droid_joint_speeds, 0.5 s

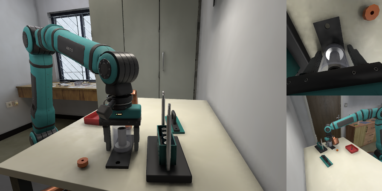R joints 18 15 93 0 72 -127, 758 -226 855, 0 0 -100, -95 -32 0, 70. Camera 961 -565 1090, -36 91 -22, 93 36 -2

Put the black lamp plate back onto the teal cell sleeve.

[0.00, 0.00, 0.00, 0.00, 0.00, 0.00, 0.56]
